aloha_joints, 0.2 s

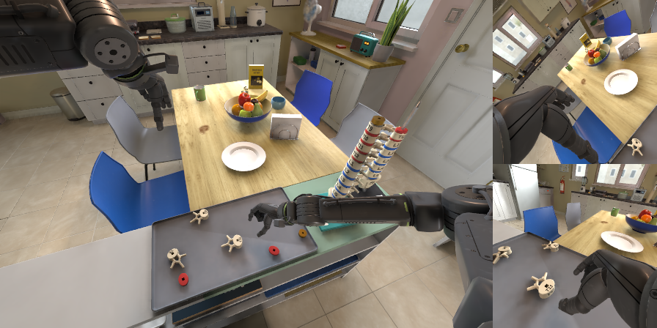R joints 67 54 -105 113 36 -22 80, 439 -82 85, -18 50 -85, 95 32 -1, 31, tips 12 9 105, 12 69 105, 5 37 62, -8 33 56, -18 33 50. L joints 132 35 -115 101 90 -68 65, 556 120 434, 0 0 -100, -100 0 0, 81, tips 13 10 103, 18 -89 104, 3 -90 105, -11 -90 102, -24 -88 86. Torso joints 738. Base. Head -8 44. Camera 136 -12 662, 71 -10 -70, -14 -99 0
[2.304, 0.609, -2.008, 1.761, 1.569, -1.178, 1.136, 1.00, 0.013, 0.010, 0.103, 0.018, -0.089, 0.104, 0.003, -0.090, 0.105, -0.011, -0.090, 0.102, -0.024, -0.088, 0.086, 1.167, 0.938, -1.825, 1.975, 0.635, -0.387, 1.388, 0.39, 0.012, 0.009, 0.105, 0.012, 0.069, 0.105, 0.005, 0.037, 0.062, -0.008, 0.033, 0.056, -0.018, 0.033, 0.050, 0.738, 0.000, 0.000, 0.000, -0.139, 0.767]

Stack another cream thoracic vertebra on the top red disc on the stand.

[2.304, 0.610, -2.008, 1.761, 1.569, -1.178, 1.136, 1.00, 0.013, 0.010, 0.103, 0.018, -0.089, 0.104, 0.003, -0.090, 0.105, -0.011, -0.090, 0.102, -0.024, -0.088, 0.086, 1.089, 0.852, -1.774, 1.930, 0.562, -0.418, 1.425, 0.39, 0.012, 0.009, 0.105, 0.012, 0.069, 0.105, 0.005, 0.037, 0.061, -0.008, 0.033, 0.056, -0.018, 0.033, 0.049, 0.738, 0.000, 0.000, 0.000, -0.141, 0.767]
